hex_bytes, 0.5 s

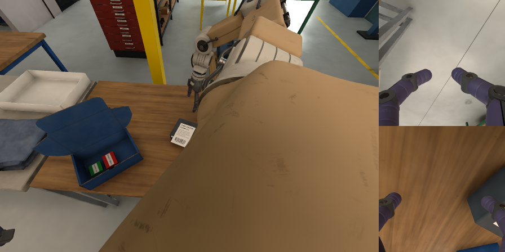R 12 568 552, -18 98 -8, 22 -4 -98, 102, tips 0 -60 146, 0 59 146. L -444 456 -39, -23 97 -9, 34 0 -94, 24, tips 0 20 146, 0 -20 146. Base. Head -68 55. Camera 672, 0 82 57, 100 0 0

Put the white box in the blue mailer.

D5C6717C184390F92D31B800800800800800800800800800800800800CE2800800800800800800800800800800800
